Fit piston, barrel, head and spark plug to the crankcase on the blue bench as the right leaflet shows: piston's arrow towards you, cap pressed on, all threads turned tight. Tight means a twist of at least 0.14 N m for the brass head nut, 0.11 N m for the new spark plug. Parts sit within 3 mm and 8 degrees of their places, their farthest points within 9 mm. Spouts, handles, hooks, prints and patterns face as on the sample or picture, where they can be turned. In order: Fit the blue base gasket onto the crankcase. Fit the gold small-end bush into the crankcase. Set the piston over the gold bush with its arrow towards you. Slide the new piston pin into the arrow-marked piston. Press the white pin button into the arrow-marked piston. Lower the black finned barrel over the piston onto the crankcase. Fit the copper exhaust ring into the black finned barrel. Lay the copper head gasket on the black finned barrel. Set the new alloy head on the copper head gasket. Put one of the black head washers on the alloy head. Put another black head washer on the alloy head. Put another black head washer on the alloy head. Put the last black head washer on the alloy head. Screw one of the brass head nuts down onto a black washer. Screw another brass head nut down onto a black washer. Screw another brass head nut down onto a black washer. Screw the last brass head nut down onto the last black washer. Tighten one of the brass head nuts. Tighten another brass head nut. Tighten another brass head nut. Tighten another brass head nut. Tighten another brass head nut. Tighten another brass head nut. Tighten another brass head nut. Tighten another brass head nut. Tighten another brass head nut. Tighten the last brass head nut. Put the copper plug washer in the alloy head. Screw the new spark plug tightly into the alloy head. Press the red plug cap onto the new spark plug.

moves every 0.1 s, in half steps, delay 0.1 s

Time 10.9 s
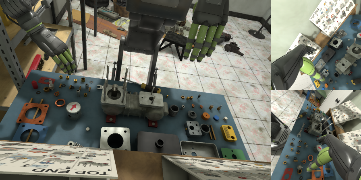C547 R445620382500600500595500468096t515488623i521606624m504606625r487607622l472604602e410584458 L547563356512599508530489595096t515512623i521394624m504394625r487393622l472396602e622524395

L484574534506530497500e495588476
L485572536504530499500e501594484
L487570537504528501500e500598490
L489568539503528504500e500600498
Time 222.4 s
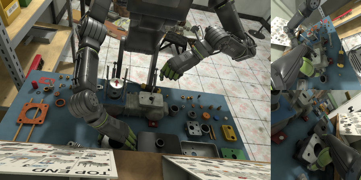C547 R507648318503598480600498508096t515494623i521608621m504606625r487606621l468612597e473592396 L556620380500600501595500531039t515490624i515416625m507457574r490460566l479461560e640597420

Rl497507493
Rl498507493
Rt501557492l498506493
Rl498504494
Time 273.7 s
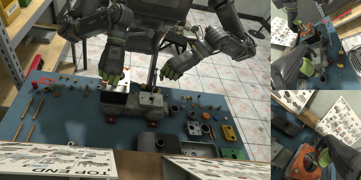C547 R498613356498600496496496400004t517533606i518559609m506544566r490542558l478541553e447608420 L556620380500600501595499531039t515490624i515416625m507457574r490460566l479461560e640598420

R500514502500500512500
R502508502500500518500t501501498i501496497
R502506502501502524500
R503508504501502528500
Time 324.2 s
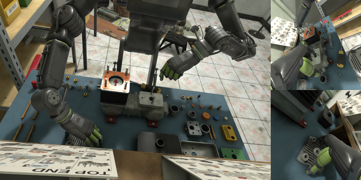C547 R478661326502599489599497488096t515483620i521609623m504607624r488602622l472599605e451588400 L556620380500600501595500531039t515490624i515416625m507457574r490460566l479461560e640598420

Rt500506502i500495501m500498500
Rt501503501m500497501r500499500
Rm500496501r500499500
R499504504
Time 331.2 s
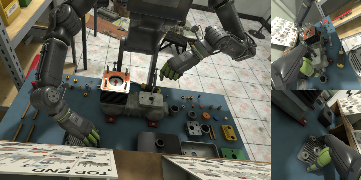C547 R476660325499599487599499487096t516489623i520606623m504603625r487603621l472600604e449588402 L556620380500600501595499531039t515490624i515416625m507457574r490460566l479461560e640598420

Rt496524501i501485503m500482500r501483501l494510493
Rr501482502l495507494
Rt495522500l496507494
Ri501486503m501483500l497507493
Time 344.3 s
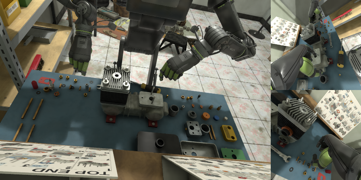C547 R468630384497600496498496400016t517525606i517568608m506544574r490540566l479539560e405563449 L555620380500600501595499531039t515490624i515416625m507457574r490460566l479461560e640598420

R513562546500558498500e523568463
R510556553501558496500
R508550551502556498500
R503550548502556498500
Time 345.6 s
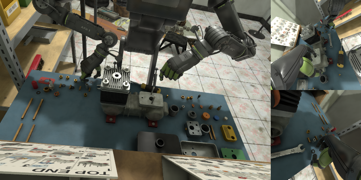C547 R471661402500600499422500437015t517525606i517568608m506544574r490540566l479539560e420594440 L555620380500600501595499531039t515490624i515416625m507457574r490460566l479461560e640598420

R500516500e503502493
R500530500
R500522500
hold
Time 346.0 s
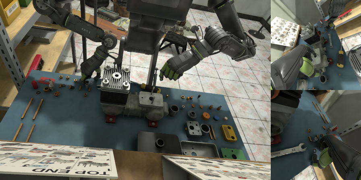C547 R470666401500600499422499437015t517525606i517567607m506544574r490540566l479539560e420595439 L555620380500600501595499531039t515490624i515416625m507457574r490460566l479461560e640598420

Rt501500501i500501501
hold
Rt501504501i500496501
Rt501504501i500496501
hold
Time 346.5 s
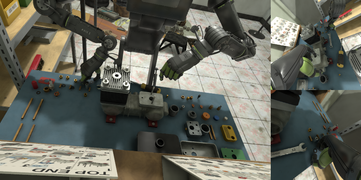C547 R470665401500600499422500437014t517526606i517567607m506544574r490540566l479539560e420595439 L555620381500600501595499531039t515490624i515416625m507457574r490460566l479461560e640598420

Rt500503500i500496501
Ri500496501
Rt500503500i500496501
Ri500496501
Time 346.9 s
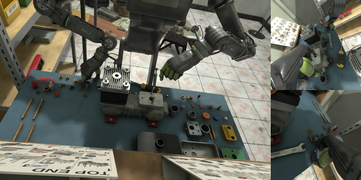C547 R470665401500600499422499437007t517531606i518562607m506544574r490540566l479539560e420595439 L555620380500600501595499531039t515490624i515416625m507457574r490460566l479461560e640598420

Rt500503501i500496501
R503504506t500503500i500496500
Rt501500500i500500501
Rt501501499i501498499m500500499r500500499l500500499
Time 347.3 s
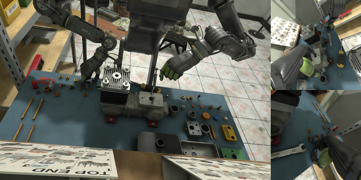C547 R470665401500600498422499437004t517533607i518560608m506544574r490540566l479539560e420595439 L555620380500600501595499531039t515490624i515416625m507457574r490460566l479461560e640598420

Rt501502498i501497498m500500497r500500497l501500497
R503502506
R503494504t500503499i500496499m500500497r500500497l501501497
R503484504m500500497r500500497
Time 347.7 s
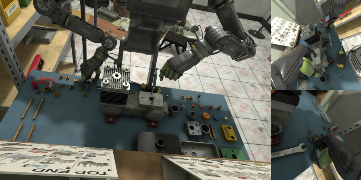C547 R470665401500600499422499437004t518533606i519560607m506544572r490540564l479539557e420595439 L555620380500600501595499531039t515490624i515416625m507457574r490460566l479461560e640598420

R500472502m500500497l500500498
R500466502m500500497r500500497l500500498
R500476500t500502499m500500497l500501498
Rt500501499i501497499r500501498
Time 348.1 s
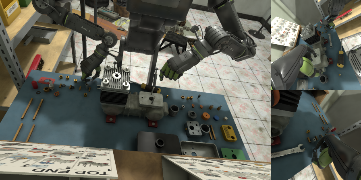C547 R470661402500600499423500437004t518533606i518560607m507544568r490540561l479540555e419593439 L555620380500600501595499531039t515490624i515416625m507457574r490460566l479461560e640598420

Rr500501500
Rm500500501l500500501
R500494500500498500500
R496472493500490500500
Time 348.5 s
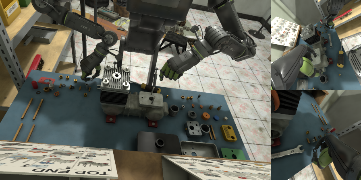C547 R470660401500600499423500437004t518533606i519560608m507544566r490541559l478541553e419593439 L555620380500600501595499531039t515490624i515416625m507457574r490460566l479461560e640598420

R493446483500480500500
R487424474500474500500
R485412466498468500500e464428505
R485416454498464500500
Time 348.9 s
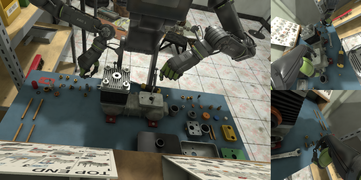C547 R468647397500600499434500425004t518533606i519560608m507544567r490541560l478540554e413581440 L555620380500600501595499531039t515490624i515416625m507457574r490460566l479461560e640598420

R488424441500464500500
R498420437500464500500
R511414441498462500500
R529416449498462500500
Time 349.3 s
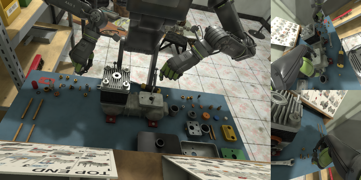C547 R467629384500600499457499410004t518533606i519560608m507544567r490541560l478540554e409570440 L555620380500600501595499531039t515490624i515416625m507457574r490460566l479461560e640598420

R542422457498462500500
R554434453500464500500
R558446444500466500500
R559454437498466500500e526496438
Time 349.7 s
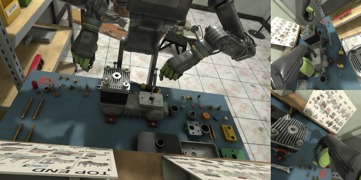C547 R475615375500600498481499402004t518533606i519560608m507544567r490541560l478541554e410568434 L555620381500600501595499531039t515490624i515416625m507457574r490460566l479461560e640598420

R561456435498464498500
R568460440498464498500
R576466450498464500500
R586480471498464500500
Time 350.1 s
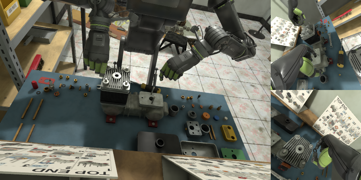C547 R489606361501600498508498400004t518533606i519560608m507544567r490541560l478541554e418568420 L555620380500600501595499531039t515490624i515416625m507457574r490460566l479461560e640598420

R589494488498468500500
R567516499500478500500
R539530501500488498500
R515524503500494498500
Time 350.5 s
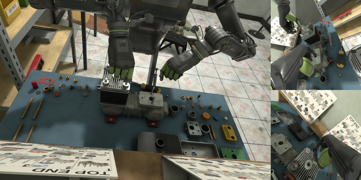C547 R506605357500600498531498405004t518533606i519560608m507544567r490541560l478541554e427570409 L556620380500600501595499531039t515490624i515416625m507457574r490460566l479461560e640598420

R503508504
hold
hold
R498500502496500499500
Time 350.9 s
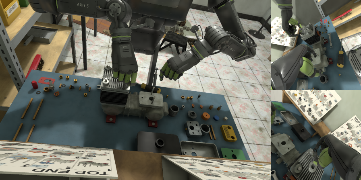C547 R509609357501600498534498406004t518533606i519560608m507544567r490541560l478541554e428572409 L555620380500600501595499531039t515490624i515416625m507457574r490460566l479461560e640598420

R498504502
hold
hold
hold
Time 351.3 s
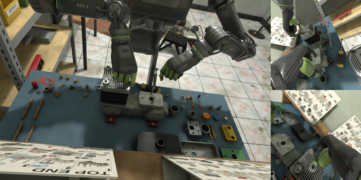C547 R508609357502600496534496406004t518533606i519560608m507544567r490541560l478541554e428573410 L555620380500600501595499531039t515490624i515416625m507457574r490460566l479461560e640598420

R500504502
R500510502
R500514502
R500514502
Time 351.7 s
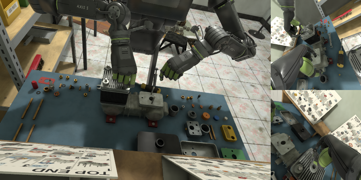C547 R508611357502600496534496406004t518533606i519560608m507544567r490541560l478541554e428573410 L556620380500600501595499531039t515490624i515416625m507457574r490460566l479461560e640598420

R500510502
hold
hold
hold
Rt500501500i500498499
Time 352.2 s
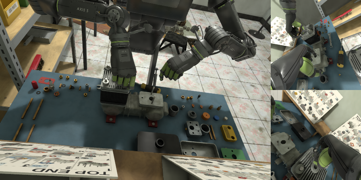C547 R508613357502600496534496406004t518533606i519560608m507544567r490541560l478541554e428574411 L555620380500600501595499531039t515490624i515416625m507457574r490460566l479461560e640598420

Rt499500500i500499500
Rt500498500i500502500
Rt500495501i500505500
Rt500494501i499507500m500500502r500500502l500500501
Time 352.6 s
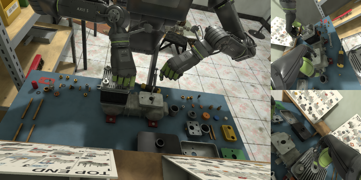C547 R508613357502600496534496406007t517530607i519562608m507544567r490541560l478541554e428574411 L555620380500600501595499531039t515490624i515416625m507457574r490460566l479461560e640598420

Rt500496500m500500504r500499503l501499503
Rm500500505r500499504
Rm500500504r500499503l501499503
R500490502m500500503r500500502l500500502
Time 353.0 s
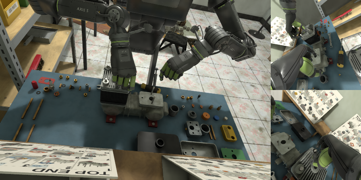C547 R508613357502600496534496406014t517527607i518567608m507544572r490540564l479539557e428574411 L555620380500600501595499531039t515490624i515416625m507457574r490460566l479461560e640598420

R500474502r500500502l500500502
R500464502e497482494
R500464502e500478492
R500472502
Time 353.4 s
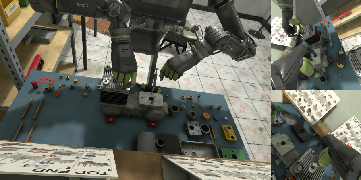C547 R508607357502600496534496406014t517527607i518567608m507544574r490540566l478539559e428571409 L555620380500600501595499531039t515490624i515416625m507457574r490460566l479461560e640598420

hold
hold
hold
R476498515t500504499i500497499
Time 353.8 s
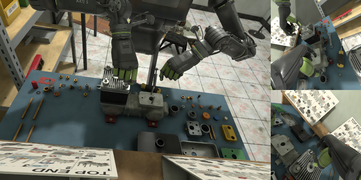C547 R508605357502600496534496406014t517527607i518567608m507544574r490540566l478539559e428570409 L555620380500600501595499531039t515490624i515416625m507457574r490460566l479461560e640598420

R452498528500502500500t501514494i502487494m500500498r500501498l500500498
R430498540500504500500t500505498i500495498m499500500r500501500l501500500
R417498547500506500500t501513494i502488494m500500498r500500498l501500499
R414498548500506500500t500496502i500501502m500500501r500500501l500500501
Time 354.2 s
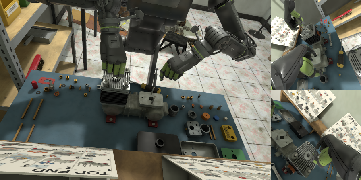C547 R494605364502600496531496405000t518537603i519557604m506544573r490541565l479539559e416568422 L555620380500600501595500531039t515490624i515416625m507457574r490460566l479461560e640598420

R414500548502504500500t501505499i501494499m500500499r500500499l500500499
R416502547502504502500t499492504i498508504m500500502r500500502l500500501
R417508547502506502500i498507503
R421524544502506502500r500500501
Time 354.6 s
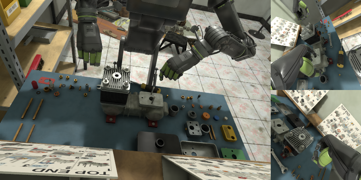C547 R477606373501600497528497404000t518535605i519558606m506543574r490540566l479539559e408562439 L555620380500600501595499531039t515490624i515416625m507457574r490460566l479461560e640598420

R425540541502506500500
R436558535502506500500
R447572529500504502500
R458582525500504502500
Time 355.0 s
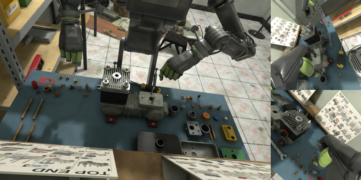C547 R460619381501600498523498403007t517531606i518562607m506543574r490540566l479539559e403553460 L555620381500600501595499531039t515490624i515416625m507457574r490460566l479461560e640598420

R463586521502506500500
R467586521502506500500
R467586521500506502500
R467586519
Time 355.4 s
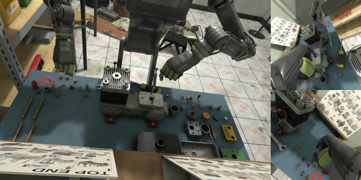C547 R453636384501600499520499402007t517531606i518562607m506543574r490540566l479539559e403553460 L555620380500600501595499531039t515490624i515416625m507457574r490460566l479461560e640598420

R469582518500504500500
R478570514
R489554508
R497530505
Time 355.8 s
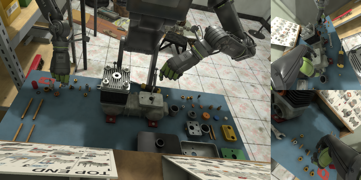C547 R447654387501600499517499401007t517531606i518562607m506544574r490540566l479539559e403558458 L555620380500600501595499531039t515490624i515416625m507457574r490460566l479461560e640598420

hold
hold
hold
hold
hold
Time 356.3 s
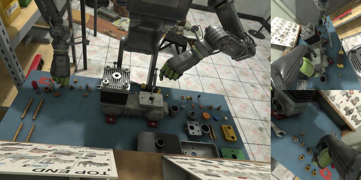C547 R447656387501600499517499401007t517531606i518562607m506543574r490540566l479539559e404560457 L555620380500600501595499531039t515490624i515416625m507457574r490460566l479461560e640598420

hold
R502496500
R502496500
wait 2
R502516502500502502500t500505500i500495500
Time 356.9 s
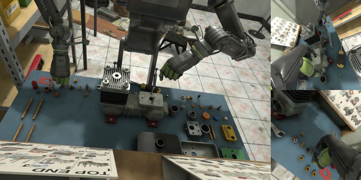C547 R447656387501600499517499401007t517531606i518562607m506543574r490540566l479539559e404560457 L555620380500600501595499531039t515490624i515416625m507457574r490460566l479461560e640598420

R502534502
R504532501i500495500
R504522501i500495500
R509510502t500501500i500495500e502506489
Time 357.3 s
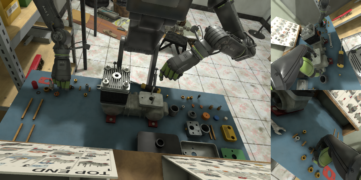C547 R447662387500600499516499401000t517536606i518557608m506543574r490540566l479539559e404564455 L555620380500600501595499531039t515490624i515416625m507457574r490460566l479461560e640598420

R515500503t500497500i500495500
R518498500t501501499i501497499
R518498500t502514492i503488491m500500498r500500498l500500498
R516496501t504525483i506479482m500500497r500500497
